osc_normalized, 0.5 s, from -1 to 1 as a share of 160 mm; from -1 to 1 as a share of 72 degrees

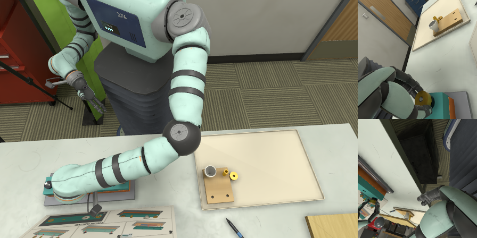R 307 -19 133, 43 87 25, -21 36 -91, 81, tips 13 -10 103, 18 89 104, 3 90 105. L 470 210 86, 0 -1 -100, 95 -31 1, 23, tips 14 -21 104, 17 -58 105, 3 -56 105. Base. Camera 551 440 792, -45 -21 -87, -47 88 3

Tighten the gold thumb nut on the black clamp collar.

[-0.001, -0.002, 0.000, 0.000, 0.000, 0.000, -1.00, 0.000, 0.000, 0.000, 0.000, 0.000, 0.000, 0.000, 0.000, 0.000, 0.000, 0.002, -0.001, 0.006, 0.003, -0.040, 0.25, -0.003, 0.071, 0.008, 0.001, -0.049, 0.005, -0.002, -0.031, 0.001, 0.000, 0.000, 0.000]
